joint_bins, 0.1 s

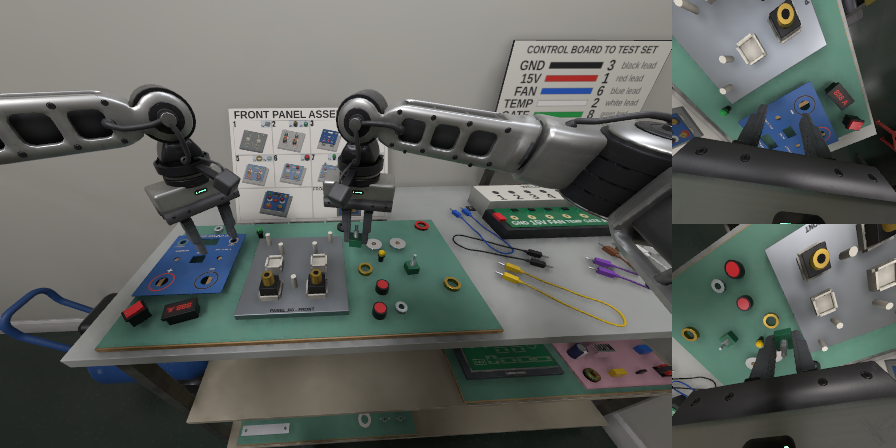R joints 97 22 -87 90 -83 96 -99, 454 -57 101, 0 -1 -100, 21 98 -1, 23. L joints 111 45 -104 101 -75 88 -80, 446 200 109, 0 -1 -100, -72 69 0, 46. Torso joints 330. Base. Camera 127 -4 377, 80 -4 -60, -4 -100 0

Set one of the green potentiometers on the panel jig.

126 118 127 122 126 126 121 33 127 131 125 117 126 128 145 107 128 128 128 128
